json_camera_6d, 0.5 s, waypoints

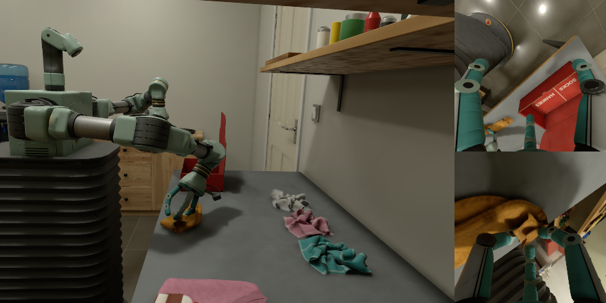R -166 204 992, -48 83 -29, -52 -54 -66, 31, tips 0 -24 147, 20 12 147, -20 11 147. L -326 -62 1468, -4 98 20, 17 -19 97, 142, tips 0 82 147, 71 -41 147, -71 -41 147. Base. Camera 443, 4 -98 -20
{"right": {"position": [-0.166, 0.204, 0.992], "rotation": [0.706, 0.170, -0.688, -0.518, -0.538, -0.665], "gripper": 0.031, "thumb": [0.000, -0.024, 0.147], "index": [0.020, 0.012, 0.147], "middle": [-0.020, 0.011, 0.147]}, "left": {"position": [-0.326, -0.062, 1.468], "rotation": [-0.984, -0.077, 0.162, 0.174, -0.188, 0.967], "gripper": 0.142, "thumb": [0.000, 0.082, 0.147], "index": [0.071, -0.041, 0.147], "middle": [-0.071, -0.041, 0.147]}, "base": [0.000, 0.000, 0.000]}

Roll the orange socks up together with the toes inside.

{"right": {"position": [-0.167, 0.165, 0.981], "rotation": [0.702, 0.172, -0.691, -0.669, -0.173, -0.723], "gripper": 0.050, "thumb": [0.000, -0.033, 0.147], "index": [0.028, 0.017, 0.147], "middle": [-0.028, 0.017, 0.147]}, "left": {"position": [-0.326, -0.062, 1.468], "rotation": [-0.984, -0.077, 0.162, 0.174, -0.189, 0.966], "gripper": 0.142, "thumb": [0.000, 0.082, 0.147], "index": [0.071, -0.041, 0.147], "middle": [-0.071, -0.041, 0.147]}, "base": [0.000, 0.000, 0.000]}
